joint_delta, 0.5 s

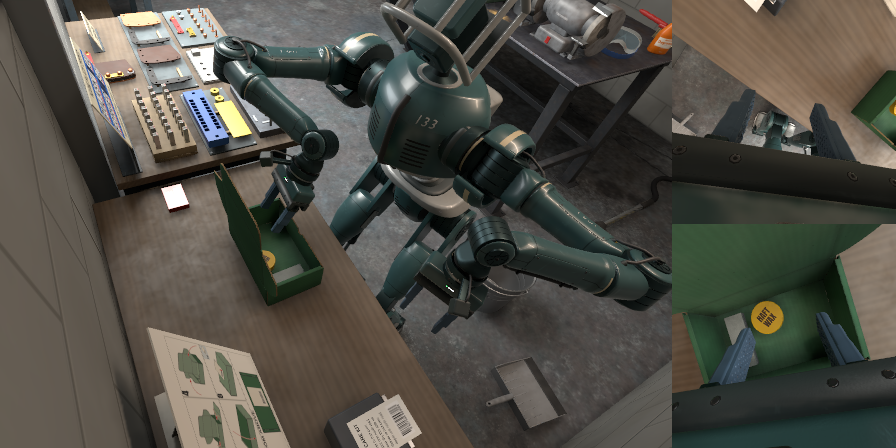R joints 98 24 -97 122 -113 94 -66, 422 -63 909, 48 -12 -87, -28 -96 -2, 67. L joints 118 86 -100 129 -84 88 -120, 364 329 972, 26 -8 -96, 25 -96 15, 60. Torso joints 311. Base. Camera 788 443 1647, -49 -42 -77, -75 64 13

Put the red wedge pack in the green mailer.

R512710529614572551608504 B500500500
